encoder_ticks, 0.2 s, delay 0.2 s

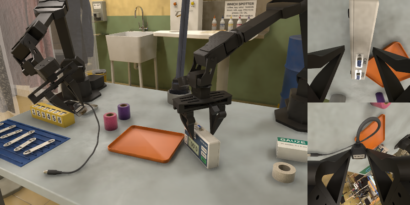R joints 22 22 86 39 71 -45, 447 -178 131, -15 59 -79, -78 43 46, 30. L joints 43 22 90 2 69 -99, 380 162 67, -3 -1 -100, 63 -78 -1, 55. Camera 1005 264 397, -87 -33 -36, -34 94 -3
2303,2293,3031,2497,2856,1534,30,2540,2303,3067,2065,2833,926,55

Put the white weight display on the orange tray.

2303,2293,3031,2497,2855,1534,20,2539,2323,3098,2069,2775,925,48
